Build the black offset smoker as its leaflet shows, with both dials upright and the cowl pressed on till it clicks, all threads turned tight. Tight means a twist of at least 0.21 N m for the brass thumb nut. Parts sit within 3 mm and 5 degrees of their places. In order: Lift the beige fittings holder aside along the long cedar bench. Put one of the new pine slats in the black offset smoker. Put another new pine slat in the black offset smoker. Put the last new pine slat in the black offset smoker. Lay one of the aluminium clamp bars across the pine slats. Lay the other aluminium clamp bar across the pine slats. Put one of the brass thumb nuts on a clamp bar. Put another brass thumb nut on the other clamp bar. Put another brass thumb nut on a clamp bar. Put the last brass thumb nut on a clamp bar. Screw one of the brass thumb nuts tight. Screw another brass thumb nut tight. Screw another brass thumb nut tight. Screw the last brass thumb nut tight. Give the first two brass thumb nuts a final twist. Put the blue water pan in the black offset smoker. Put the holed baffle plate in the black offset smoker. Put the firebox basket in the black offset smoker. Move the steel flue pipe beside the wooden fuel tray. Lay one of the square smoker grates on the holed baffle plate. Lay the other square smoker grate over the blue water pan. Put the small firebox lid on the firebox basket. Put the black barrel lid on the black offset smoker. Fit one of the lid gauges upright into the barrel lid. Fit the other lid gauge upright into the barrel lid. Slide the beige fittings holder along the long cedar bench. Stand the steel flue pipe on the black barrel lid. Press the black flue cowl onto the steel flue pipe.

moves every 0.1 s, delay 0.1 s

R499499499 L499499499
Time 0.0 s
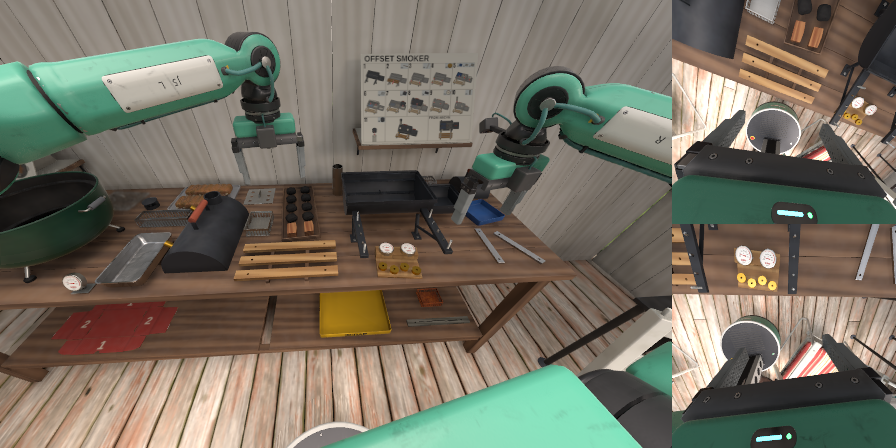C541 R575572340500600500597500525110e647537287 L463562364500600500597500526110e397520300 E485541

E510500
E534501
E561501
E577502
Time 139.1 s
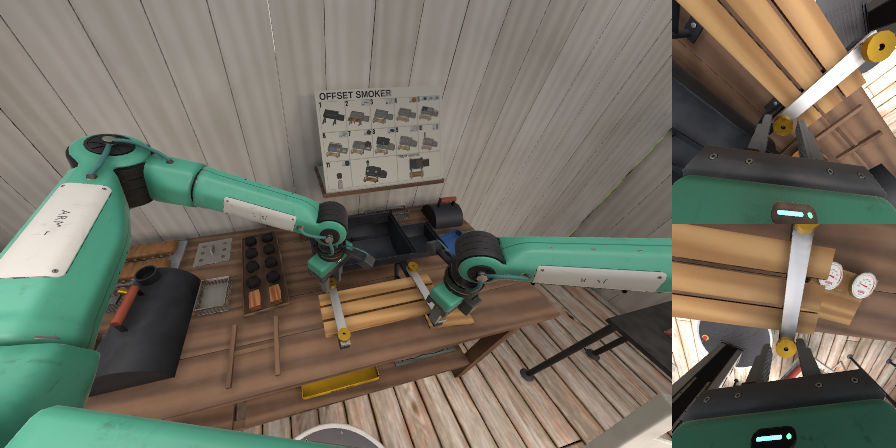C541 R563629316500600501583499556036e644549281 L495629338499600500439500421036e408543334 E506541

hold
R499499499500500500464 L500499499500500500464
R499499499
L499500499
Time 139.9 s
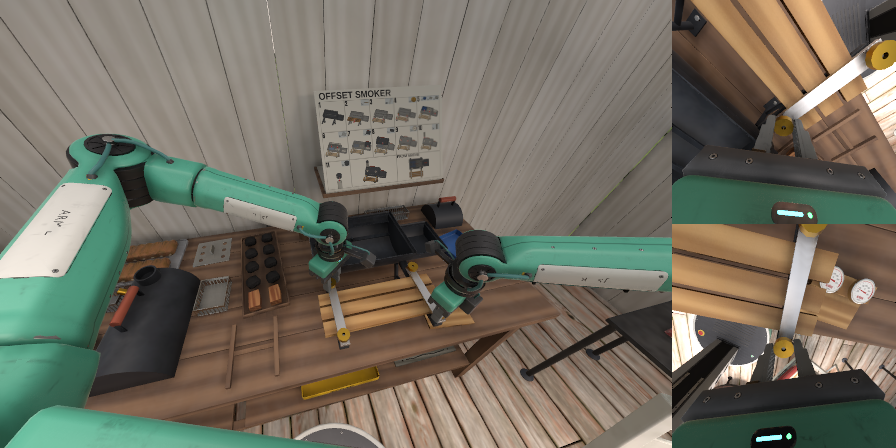C541 R563629316501600501585499552028e644548281 L495629338499600500436499423026e408543334 E506541

R497499498500555501500 L498499499500555500500
R498499498500556501500e500504500 L499499499500556500500
R498499498500557501500 L499499499500556500500
R498499498500557501500e500502500 L499499499499556500500e500502501
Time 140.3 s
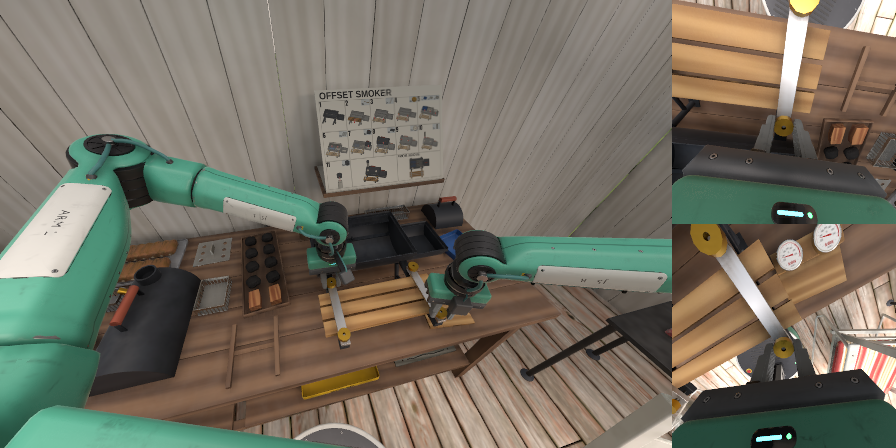C541 R563629316501600501597499477028e644549281 L495629338499600501400499492026e408543334 E506541

R499499498500557501500 L500499499499556500500
R499499498500557501500 L500499499500557500500
R500499497500558501500e501503499 L500499499500557500500e499501500
R500499497500558501500 L501499499500556500500
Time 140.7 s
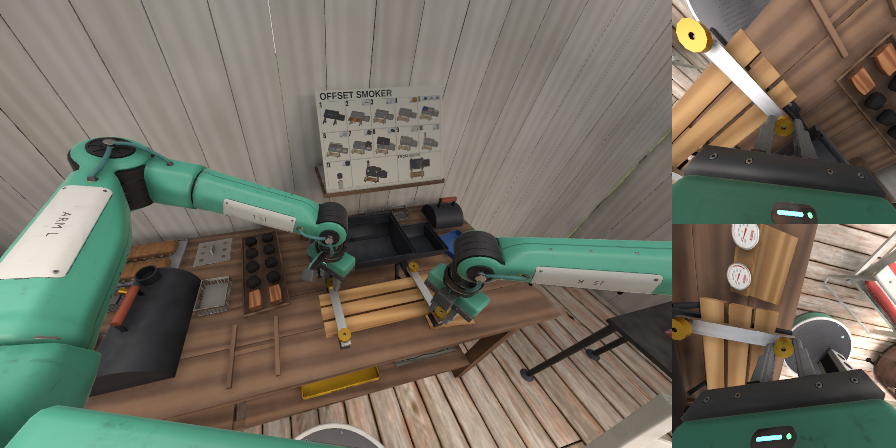C541 R563629316501600501548500412028e645551281 L495629338499600501427499569026e408544334 E506541

R500499497500557501500 L501499499500556500500
R501499496500557500500e500503500 L501499499499557500500e501503501
R501499496500557500500e501501500 L502499498499557500500
R501499495499557500500e501502500 L502499498499556500500
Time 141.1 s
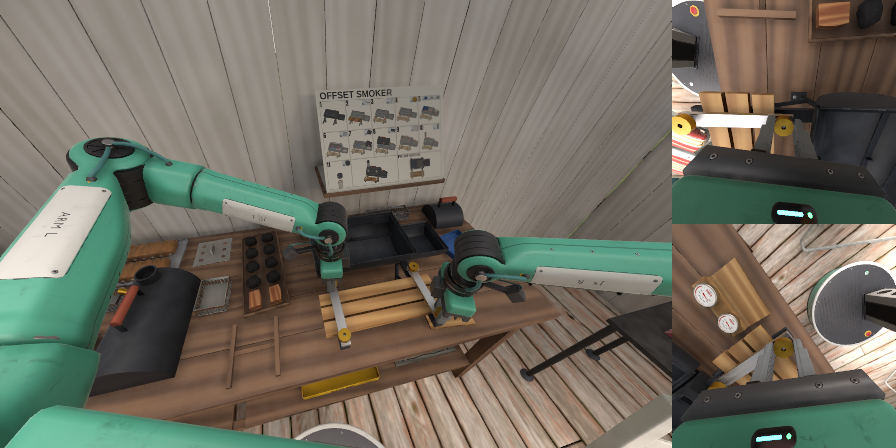C541 R563629316501600502467502406028e645552280 L495629338499600501502499600026e408545333 E506541

R500499495499557500500e500504501 L502499497499556499500
R500499495499558500500e501503501 L502499497499557499500e499501500
R499499495500557501500e500504500 L502499496499557500500
R499499495500557501500e500502500 L502499496499557500500
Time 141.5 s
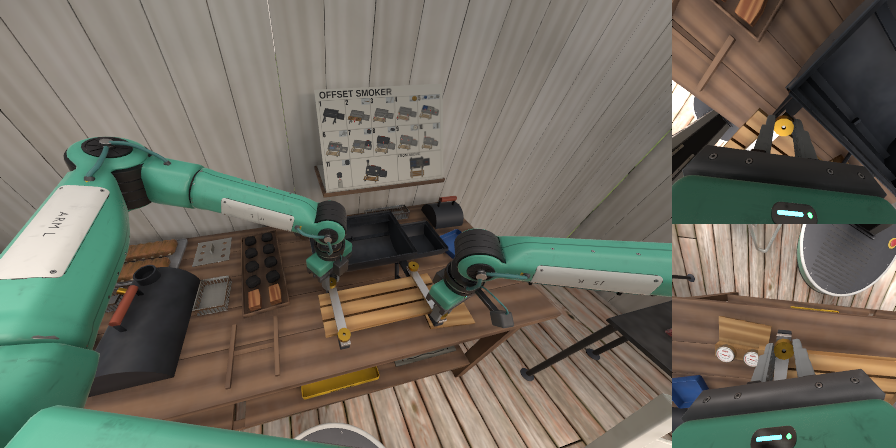C541 R563629316502600501408502462026e645553280 L495629338500600501576499565026e407545333 E506541

R499499495499557501500 L502499496499556500500
R498499495499557501500 L501499495499556500500
R498499495499557501500 L501499495499557500500
R498499495499557501500e499503501 L500499495499557500500
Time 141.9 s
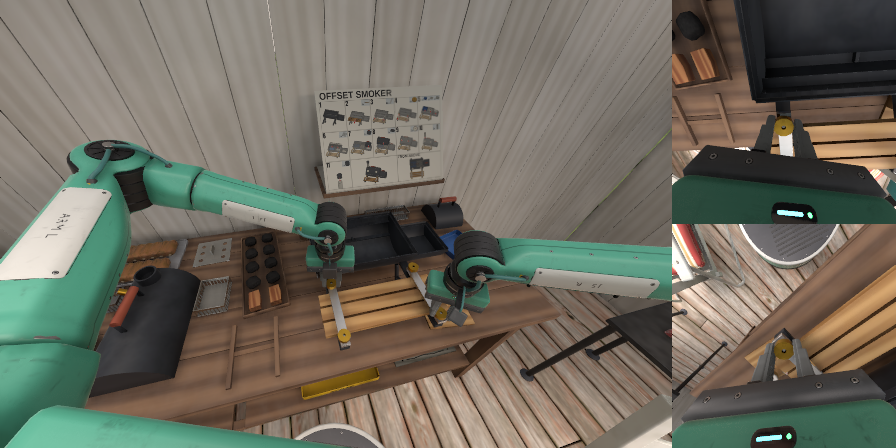C541 R563630316502600501410501543026e645555279 L495629338500600501599500488026e407545333 E506541

R498499495499557501500e500501500 L500499495499556501500e502501501
R498499495500557501500e501503499 L499499495499556501500e503500501
R499498495500557501500e501505498 L499499496499557501500e501501501
R499498495500552501500e501504499 L499499496499552501500e501502501
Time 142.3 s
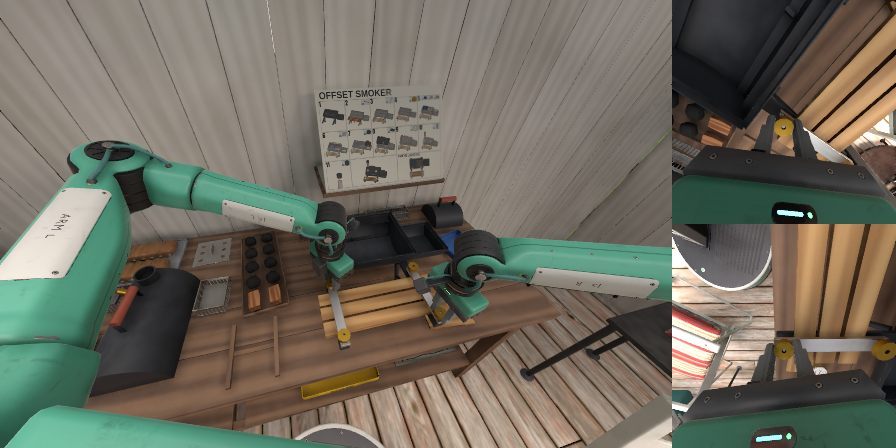C541 R563629316501600501471500596026e645555279 L495629338500600500558500418026e407546333 E506541

R499498495499532501500 L498499496500531501500
hold
hold
R499499498500500500500 L499499498500500500500
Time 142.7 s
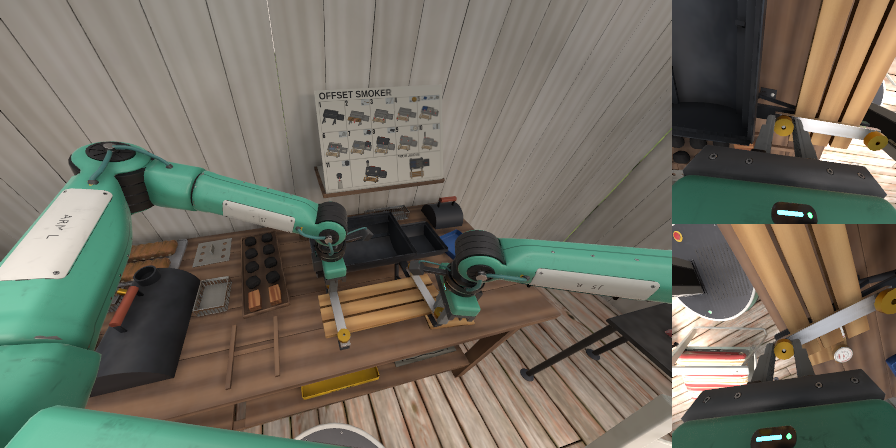C541 R563629316501600501509499600026e645556279 L495629338500600500523500403026e407546333 E506541

hold
hold
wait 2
R499499499 L499499499500500500500
hold
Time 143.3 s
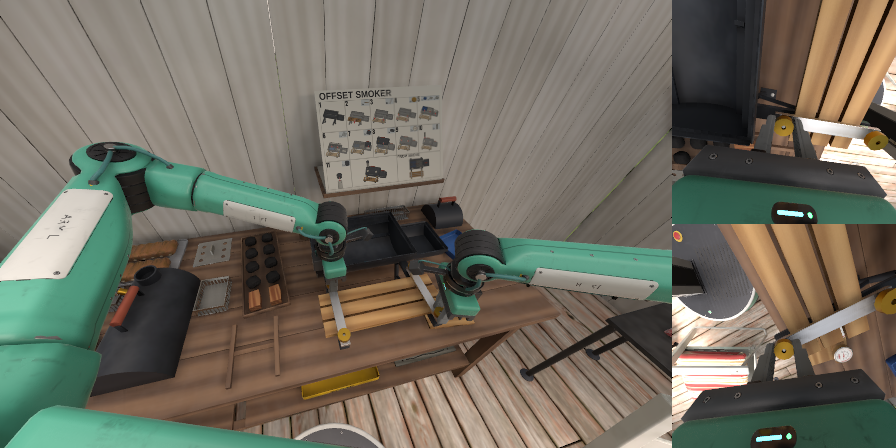C541 R563630316501600501508499600026e645557279 L495629338500600500522500403026e407546334 E506541

hold
hold
R499499498500500500510 L499499499500500500510
R499499497 L498499498500499500500
R499499496499501500500 L498499497
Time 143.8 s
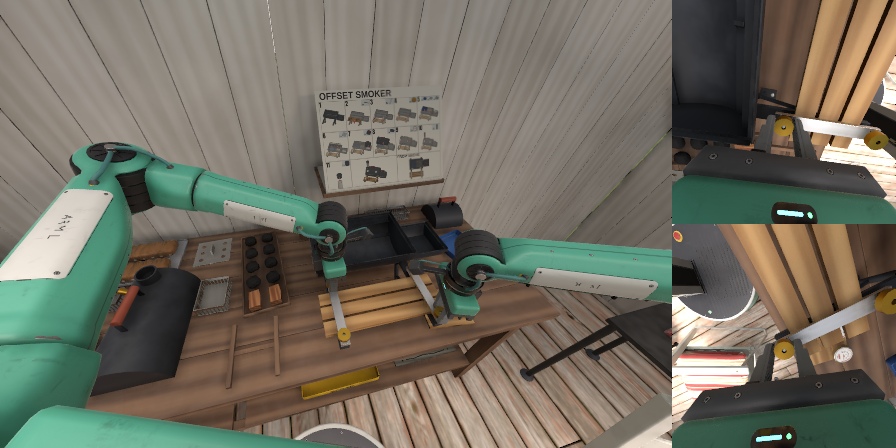C541 R563630316501600501508499600036e645557280 L495629338500600500522500402035e407546334 E506541

R499499497
R499499498500494500500 L499500499500493501500
R499499499500472500500 L499500499499472500500
R499499499500453500500e499496502 L500499499499453500500
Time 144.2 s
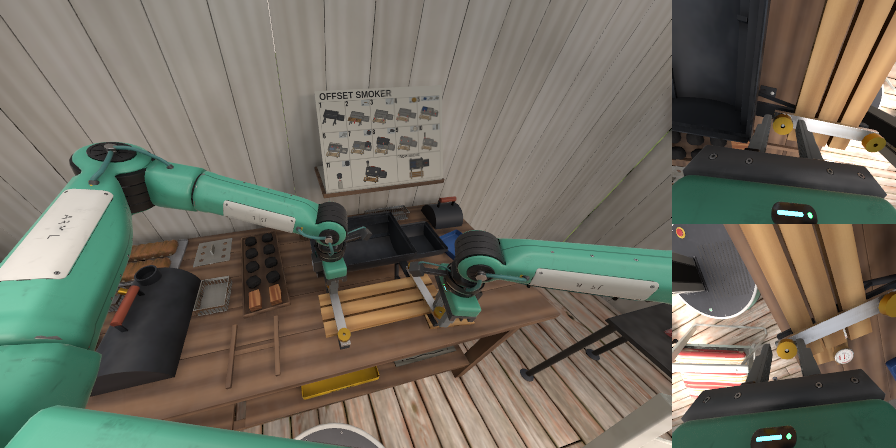C541 R563630316501600500500500600036e646557280 L495630338500600500532500405036e407546334 E506541

R499499499501445500500 L500499499500445500500
R499499499501444500500 L499499499500444500500e501498500
R499499499501444499500 L499499499500444500500
R499499500501444499500e498497503 L499499499500444500500
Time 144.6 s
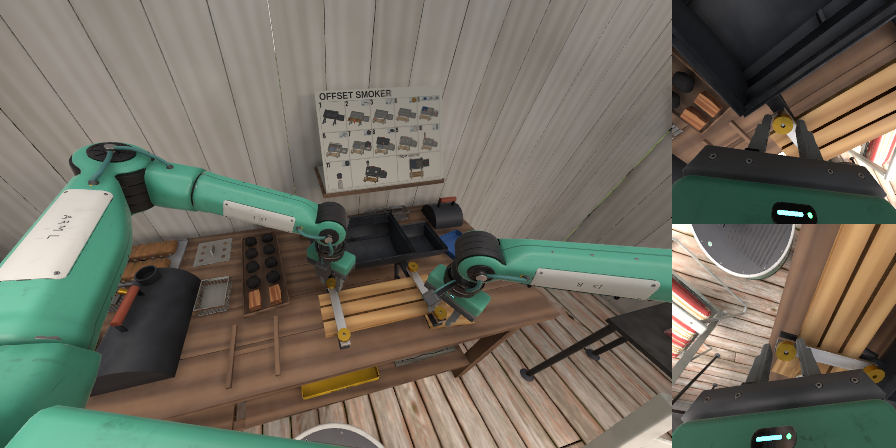C541 R563630316501600500428500570036e645556280 L495630338500600499590499457036e407547334 E506541

R499500499500443499500 L499500499500444500500
R500499499500444500500e499495501 L499499499500444500500
R500499499500444500500 L500499499500444500500
R500499500501444500500 L500499499500444500500e501499500
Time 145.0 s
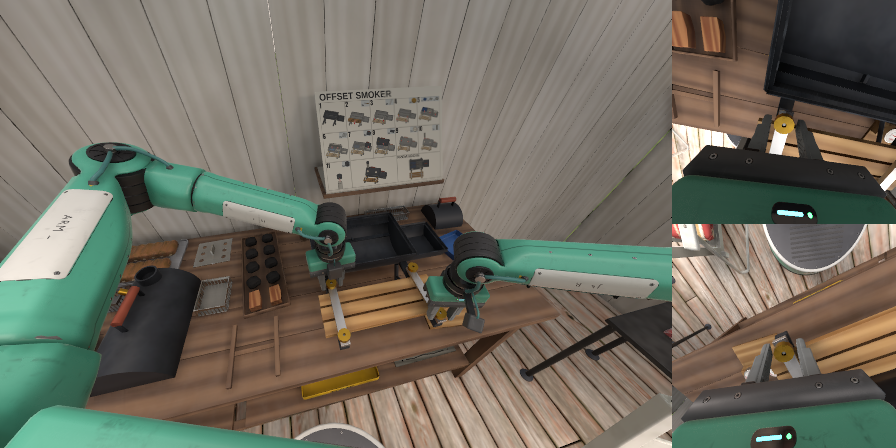C541 R563630316501600501400501494036e645555280 L495630338501600500592500538036e407547334 E506541

R499500499500444499500e498496503 L499500499500443500500
R499498499500444499500 L499499499500443500500
R499498499500443500500 L499499499500444500500
R499499499500443500500e501498500 L499500499500444500500e500498500
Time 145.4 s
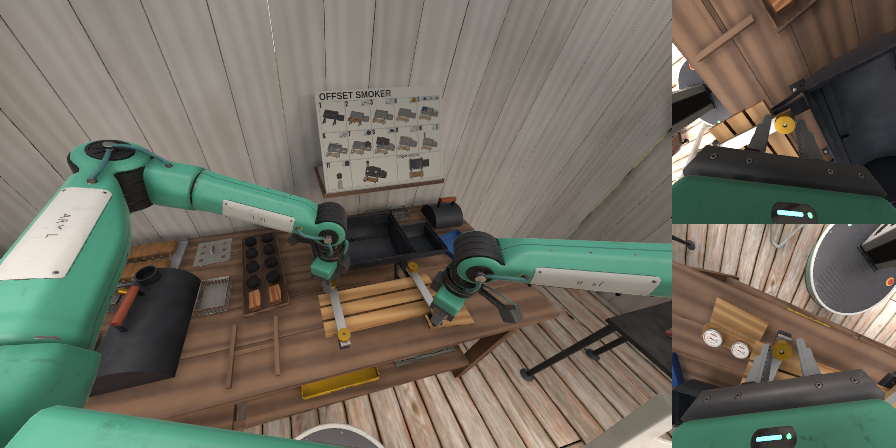C541 R563630316502600501438502422036e645552281 L495630338501600500533500594036e407545334 E506541

R499499499501444500500 L500499499500444500500
R499499499501444500500e500496500 L500499499500444500500
R499500499500444500500 L499499499500444500500
R499499499500444499500 L499499500500444500500
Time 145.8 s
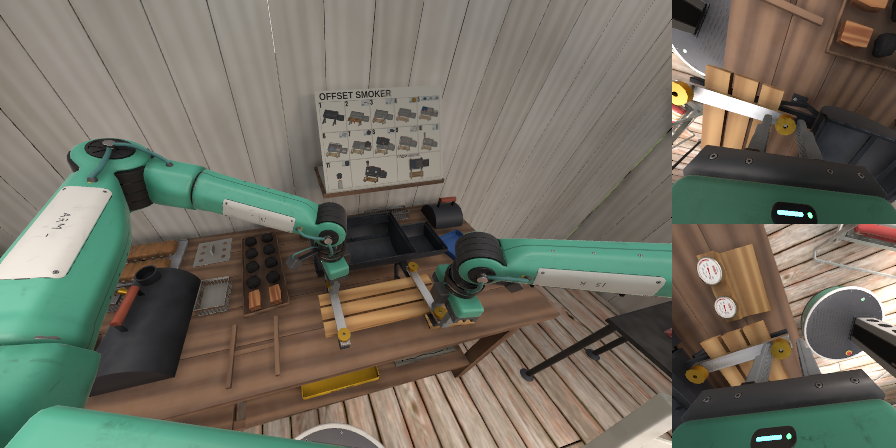C541 R563630316500600502517502401036e645551280 L495630338500600500453500588036e407545334 E506541

R499499499500444499500e497496502 L499499499500444500500e502499501
R500499499500443499500 L499499499500443500500
R500499500500444500500 L499499499500443500500
R499499499500444500500e500497501 L499500499500444500500e501498500
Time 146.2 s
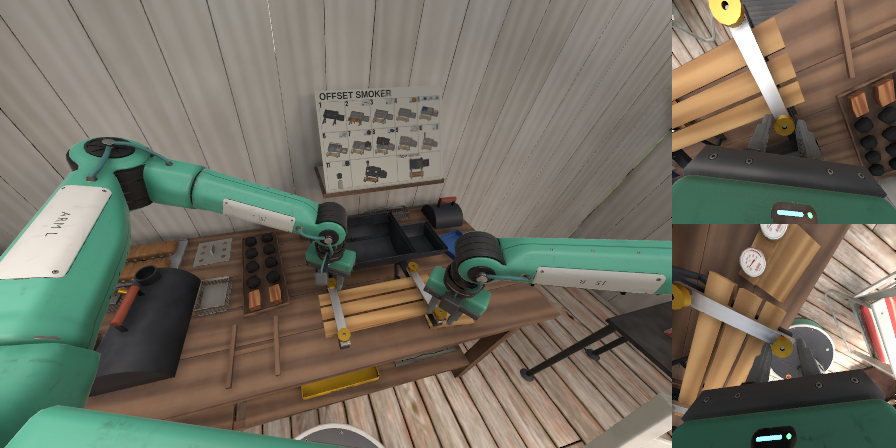C541 R563630316501600501585500447036e644550281 L495629338500600500403500524036e408544334 E506541

R499499499501444500500 L500499499500444500500
R499499499501444500500 L500499499500444500500
R500499499500444499500e499496502 L499499499500444500500
R499499499500450499500 L499499499500451500500
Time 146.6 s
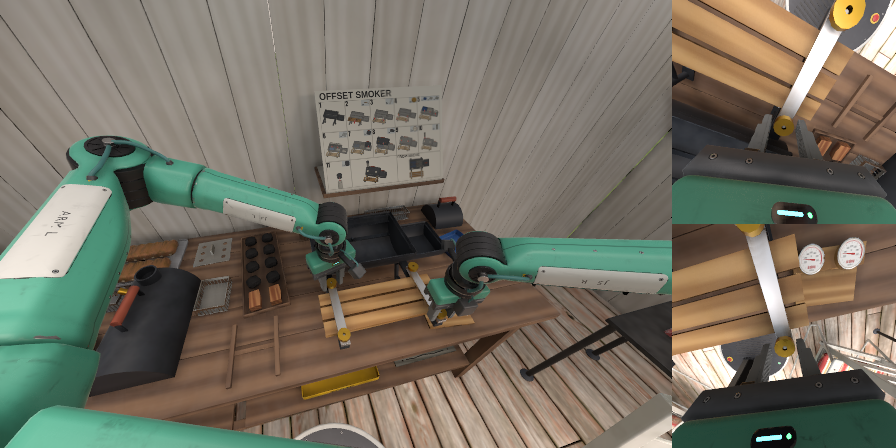C541 R563630316500600501596500526036e645549280 L495629338500600500417500444036e408544334 E506541

R499499499500471499500 L499499499500471500500
hold
R500499499500499500500
R499499499500500500464 L499500499500500500464
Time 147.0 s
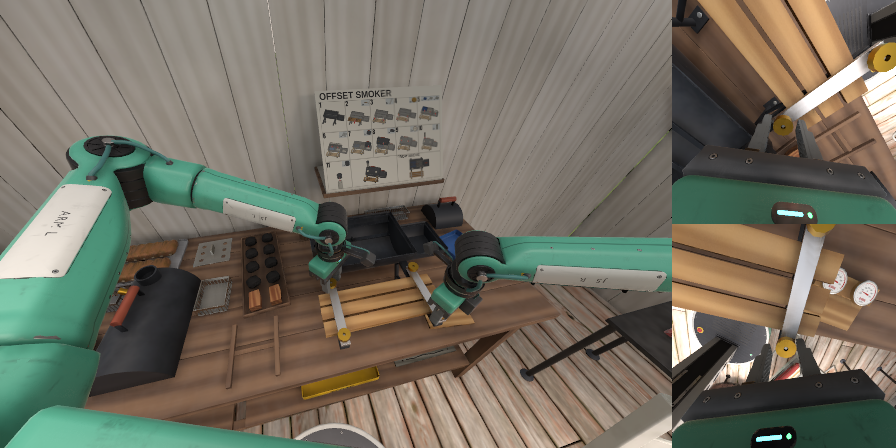C541 R563630316500600500581499559036e644548281 L495629338500600500442500418036e408544334 E506541

hold
hold
hold
R497499498500507501500 L499499499500507500500
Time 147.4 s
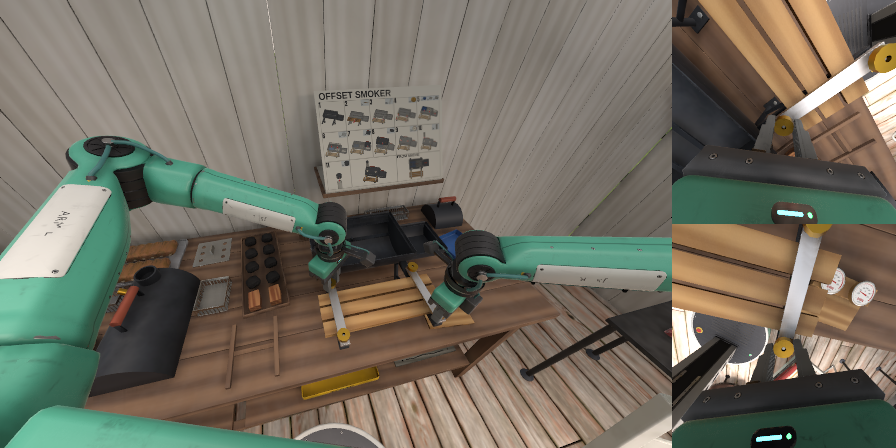C541 R563630316501600501581499559028e644548281 L495629338500600500443500418026e407544334 E506541

R497499498500528501500e499500501 L499499499500528500500
R497499498500547501500 L499499499500547500500
R497499498500555501500 L499499499500555500500e500499500
R498499498500557501500 L499499499500556500500
